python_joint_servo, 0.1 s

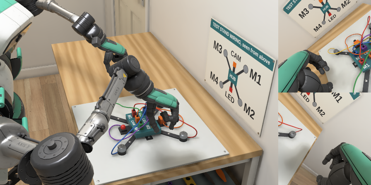R joints 124 61 -96 119 69 -83 55, 528 -221 167, 1 -19 -98, 100 1 1, 17, tips 15 25 124, 15 70 126, 6 43 74, -10 40 66, -21 39 59. L joints 141 56 -112 127 -103 74 -107, 486 149 166, 0 2 -100, -100 -1 0, 27, tips 15 -26 125, 24 -68 126, 6 -68 125, -10 -40 66, -22 -39 59. Torso joints 178. Base. Camera 211 -981 779, 26 82 -52, 95 -31 0
right.servo_j([2.161, 1.064, -1.683, 2.080, 1.197, -1.456, 0.956])
right.gripper.move(0.017)
right.move_thumb(0.015, 0.025, 0.124)
right.move_index(0.015, 0.070, 0.126)
right.move_middle(0.006, 0.043, 0.074)
right.move_ring(-0.010, 0.040, 0.066)
right.move_little(-0.021, 0.039, 0.059)
left.servo_j([2.458, 0.975, -1.956, 2.213, -1.790, 1.295, -1.875])
left.gripper.move(0.027)
left.move_thumb(0.015, -0.026, 0.125)
left.move_index(0.024, -0.068, 0.126)
left.move_middle(0.006, -0.068, 0.125)
left.move_ring(-0.010, -0.040, 0.066)
left.move_little(-0.022, -0.039, 0.059)
torso.move(0.178)
base.move(0.000, 0.000, 0.000)

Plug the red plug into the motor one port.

finish()
